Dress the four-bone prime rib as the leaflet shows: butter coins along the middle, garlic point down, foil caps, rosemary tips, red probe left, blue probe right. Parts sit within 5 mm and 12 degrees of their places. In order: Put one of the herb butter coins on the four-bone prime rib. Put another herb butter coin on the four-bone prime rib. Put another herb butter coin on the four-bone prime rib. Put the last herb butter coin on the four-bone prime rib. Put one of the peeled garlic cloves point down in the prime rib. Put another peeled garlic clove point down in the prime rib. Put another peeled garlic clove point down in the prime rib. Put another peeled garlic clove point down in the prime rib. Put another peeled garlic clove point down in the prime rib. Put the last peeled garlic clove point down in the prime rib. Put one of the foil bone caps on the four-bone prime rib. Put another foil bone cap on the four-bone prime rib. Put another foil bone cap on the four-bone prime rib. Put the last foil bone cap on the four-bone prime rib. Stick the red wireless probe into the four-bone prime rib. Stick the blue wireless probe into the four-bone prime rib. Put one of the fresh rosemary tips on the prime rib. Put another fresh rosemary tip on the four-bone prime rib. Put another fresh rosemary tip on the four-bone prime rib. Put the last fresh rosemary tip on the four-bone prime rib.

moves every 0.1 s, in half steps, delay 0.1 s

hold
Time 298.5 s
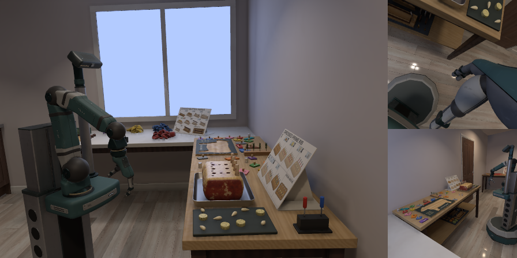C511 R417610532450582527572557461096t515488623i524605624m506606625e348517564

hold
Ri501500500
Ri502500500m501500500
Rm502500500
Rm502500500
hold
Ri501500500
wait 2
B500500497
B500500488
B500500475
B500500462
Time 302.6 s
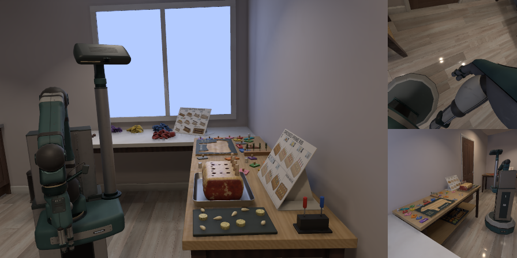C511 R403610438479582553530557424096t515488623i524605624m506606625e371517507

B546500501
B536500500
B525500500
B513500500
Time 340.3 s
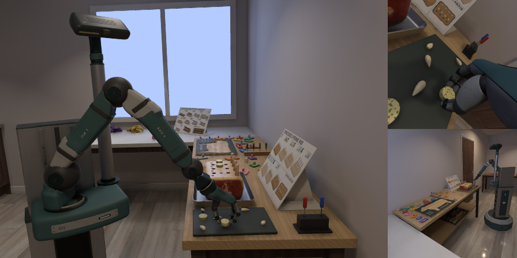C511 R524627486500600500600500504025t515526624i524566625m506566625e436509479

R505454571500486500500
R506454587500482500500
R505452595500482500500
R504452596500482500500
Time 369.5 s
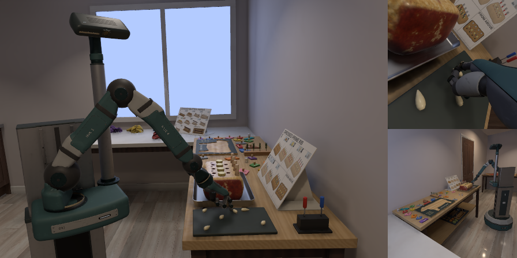C511 R520632508493600499598507520000t533578594i528610621m506541564e439512487

R520500504
R518500502
R511500501
R503498500
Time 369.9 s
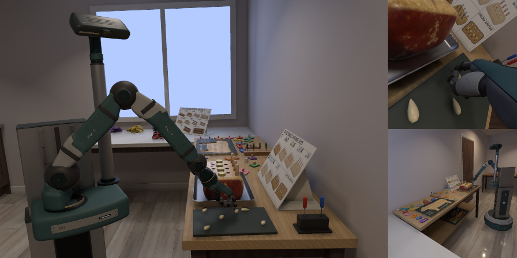C511 R524632508493600499598507520000t533578594i528610621m506541564e441514488

R497494503
R496490504
R497484503
R499476499
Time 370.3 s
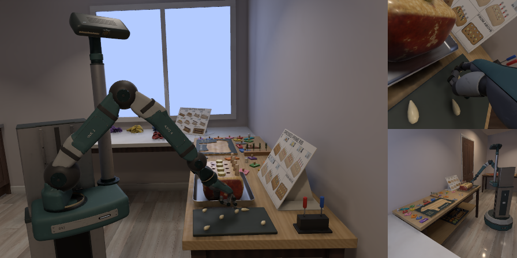C511 R523630509493600499598507520000t533578594i528610621m506541564e440513488

R499462484500502500500
R500456467500506500500
R502470458500508500500
R503490459500508500500
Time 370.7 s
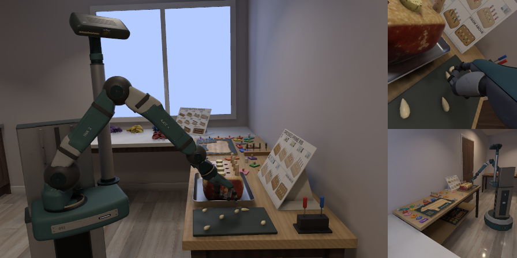C511 R523623503493600499598507516000t533578594i528610621m506541564e435509485

R504500475
R501500489500502500500
hold
hold
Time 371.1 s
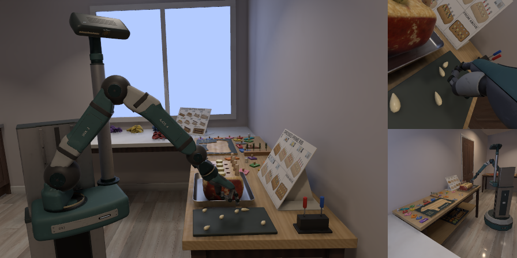C511 R524623500493600499599507514000t533578594i528610621m506541564e435509484

R514500504
R531502510
R545508514500498500500
R550514514
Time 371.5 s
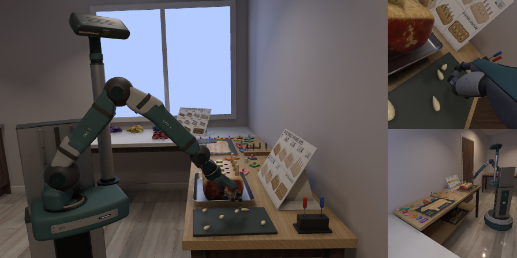C511 R530624502493600499599507514000t533578594i528610621m506541564e439512485

R540520512
R528522510
R514524504
R504526502
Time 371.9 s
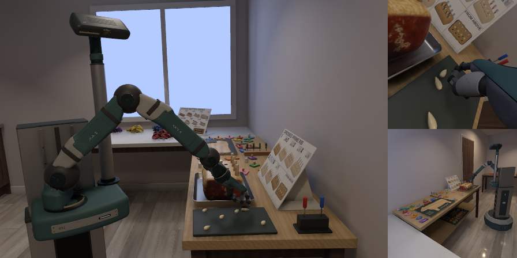C511 R536628504493600499599507515000t533578594i528610621m506541564e445517486

R500524500
R499518501
R500510503500498500500
R498504507
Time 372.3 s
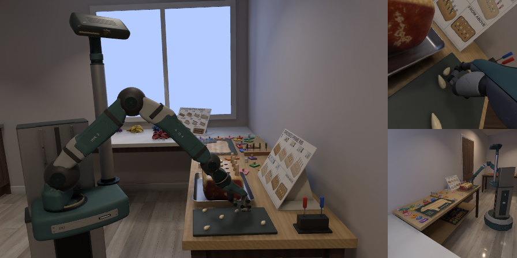C511 R536632504493600499599507515000t533578594i528610621m506541564e447519486

R499500514500498500500
R503498519500496500500
R502500520500496500500
R499500520500496500500
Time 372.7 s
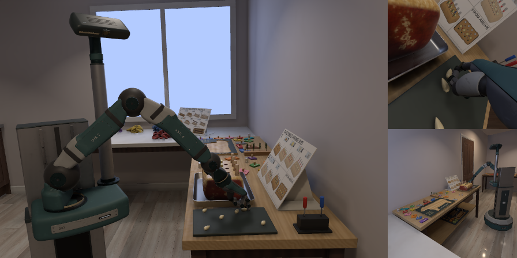C511 R537633507493600499598507517000t533578594i528610621m506541564e447520488

R493498520500496500500
R492498518
R494500511500498500500
R498500504
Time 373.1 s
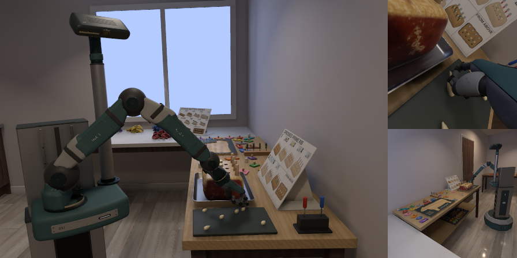C511 R535632511493600499598507520000t533578594i528610621m506541564e447520489

R503494500
R504490499
R504482499
R500476497
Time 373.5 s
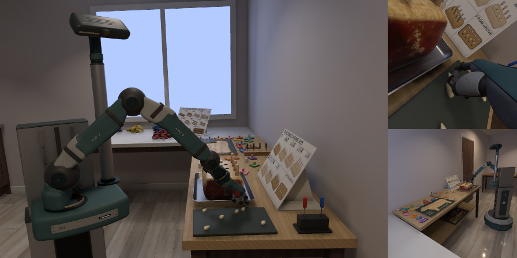C511 R536630511493600498598507520000t533578594i528610621m506541564e446519489

R495464488500502500500
R488458478501504499500
R484470471500506500500
R484488471
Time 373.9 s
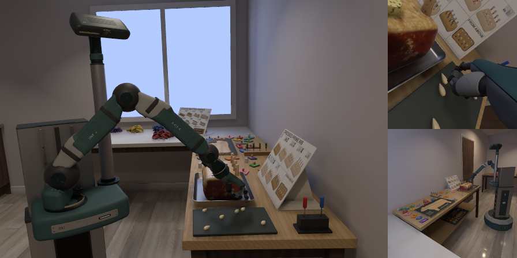C511 R534623507493600499598507517000t533578594i528610621m506541564e442514487

R491498481500502500500
R496502493500502500500
hold
hold
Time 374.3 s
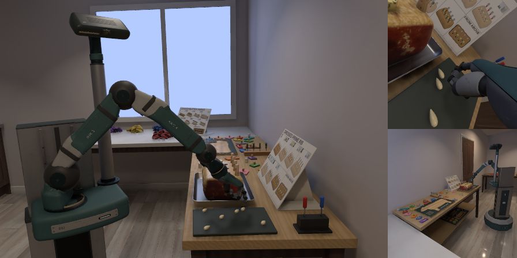C511 R533623504493600499599507516000t533578594i528610621m506541564e441513486

Rt500499503
Rt499485516i496499501m500500502
Rt494459529i491498502m500501505
Rt488431529i491497503m501501508
R500498500t486426515i492496502
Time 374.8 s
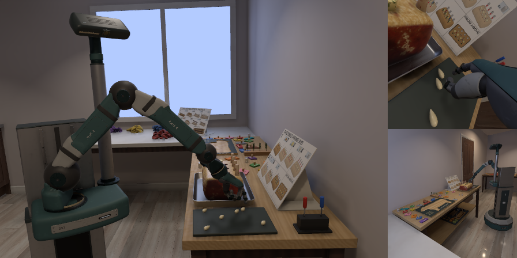C511 R533623504493600499598507516017t529543622i521609623m506541568e441513486

Rt487446502i494497501m500503506
Rt492470495
Rt496488497m500502502
hold
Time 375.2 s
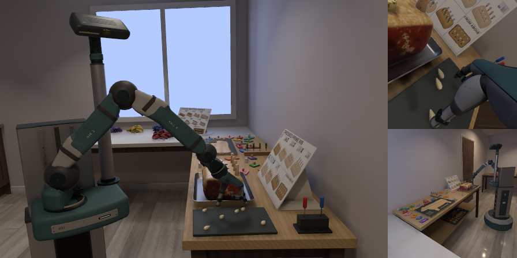C511 R533623504493600499598507516071t516489623i515606624m506544574e441513486

hold
hold
R503500500504506499500t500512501i500484500
R503500500510514496500i500483499
R506500500514520495500t500513501i500485496
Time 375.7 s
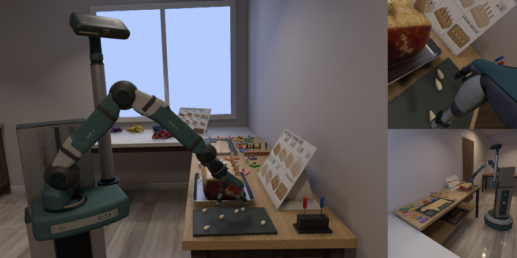C511 R534623505494600503599505511057t516497624i515592624m506544574e441513486

R506500500517524492500t500510496i501486483
R506504500520526492500t500511490i501488485
R504506499522528491500t500513483i501490488
R501508499522528491500t500509486i501491497
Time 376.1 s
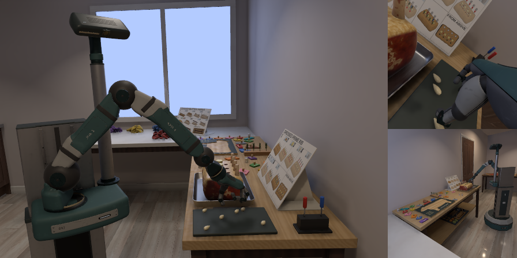C511 R535624505502598517600500492034t516511616i516576608m506544574e441513485

R500508497523526493500t501511491i501494500
R500510497522526494500t501511496i501495500
R500512497523524493500t500506499i500499499
R499512499523524493500t499500499i500496499m500500499
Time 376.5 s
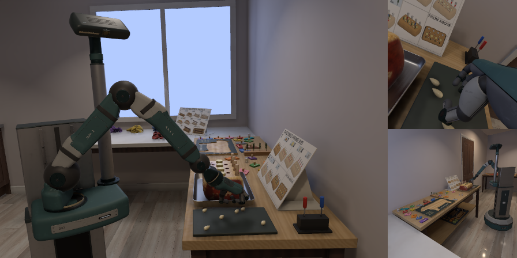C511 R536626505512594532596497473019t517523607i517570608m506544574e441514485

R497512497523524493500t500498500i500498500m500500501
R497514497524524491500t500501500
R499514499523522493500t501504500m500500501
R500510497519518494500t501505500
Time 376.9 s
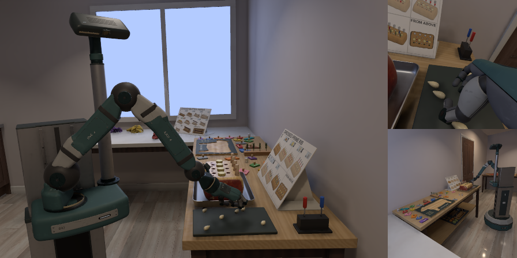C511 R536628506523586545590499456018t516523607i517568608m506544575e443515485

R500506497513512496500t500502499i500497499m500500499
R500502500507506499500t500502500i500499500
Rt500501499i500497499
Rt501501500i500501500
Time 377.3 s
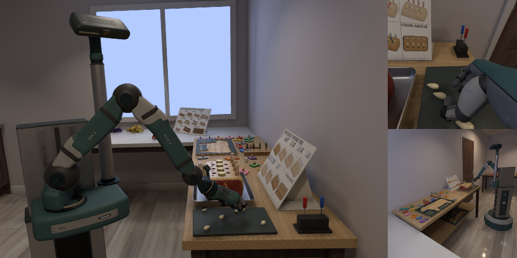C511 R536629506527583549587500451014t517527606i517566607m506544574e444516485

R499500499
R500502500t500500501i500502501m500500501
R504512504
R509522510501498499500
R513530515
R512532516500496500500
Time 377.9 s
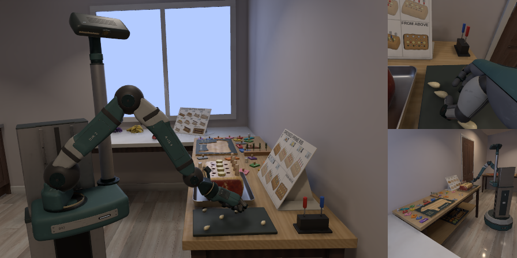C511 R537632507527582550587500451014t517527607i517568608m506544575e447519486

R509526513
R507516507
R504510504
R503504503
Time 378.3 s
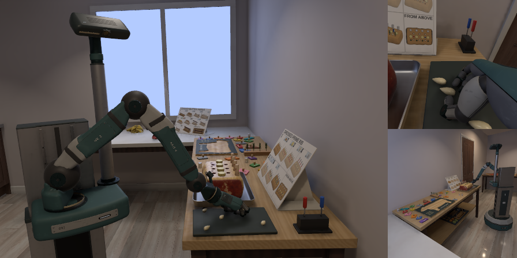C511 R539637510526583550588500453014t517527607i517568608m506544575e450523487

hold
R500502500t500505500i500495500
hold
Ri500495500
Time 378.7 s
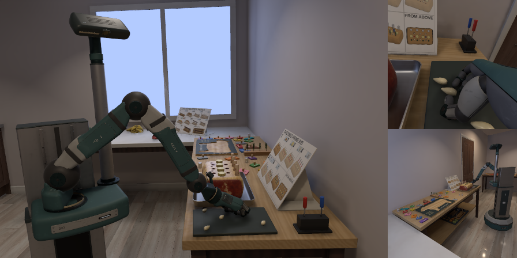C511 R539637510526582550588500453009t517530607i518565608m506544575e450523487

Rt500502500i501495500
Ri501495500
Rt500501500i501495500
Rt500502500i500495500
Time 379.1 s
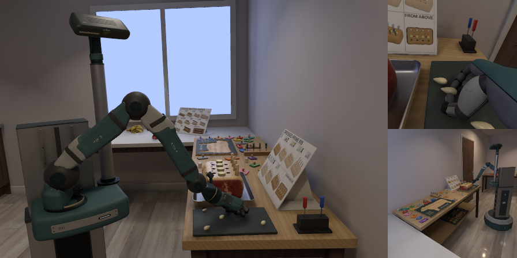C511 R539637510526582550588500453005t518532607i519559608m506544575e450523487

R500502500t500500499i500499499m500500499
Rt500501498i500498498m500500497
hold
Rt500503499i500497499m500500497
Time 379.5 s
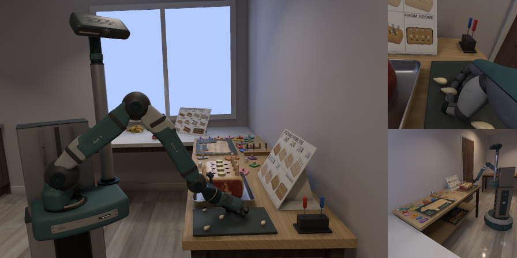C511 R539637510526582550588500453004t518532605i518558607m507544572e450523487

Rm500500497
Rt500502500i500498500m500500497
R500498500m500500497
R500488500499498499500i501497499
R500472503496496498500m500500498
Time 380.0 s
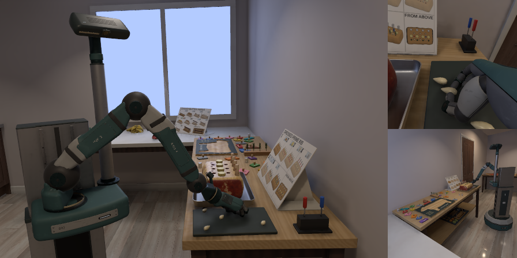C511 R539637510526582550588500453003t518533606i518559608m507544568e450522487

R500456508489488497500m500500499
R501446516480480493500i500498499
R502438523474472492500m500500501
R500436527468466489500
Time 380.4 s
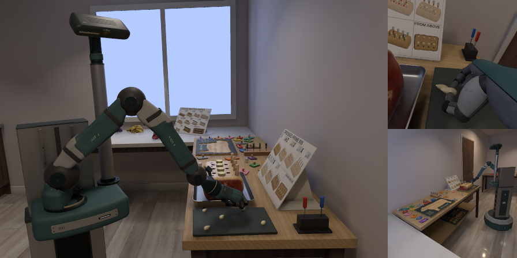C511 R539628512524587544593492464003t518533606i519558608m507544567e444516487

R499434528465464488500
R500436527465464488500
R500436530467466487500
R498436531467466487500
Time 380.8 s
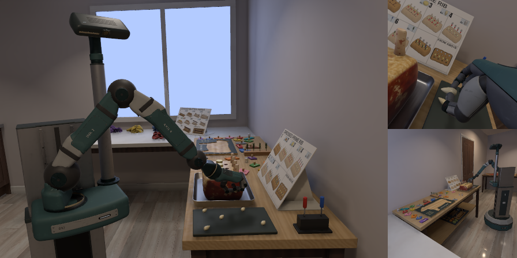C511 R540614517523594526597478493003t518533606i518559608m507544568e436510488

R499436528465466486500
R499438528465466486500
R498440531465466486500
R497446532465466486500
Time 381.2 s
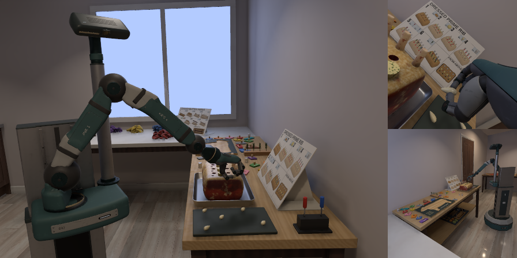C511 R540600522529595508592470525003t518533606i518559608m507544568e430506489

R497454538465466486500
R496462544467466484500
R496476552468464483500
R496490555468464483500
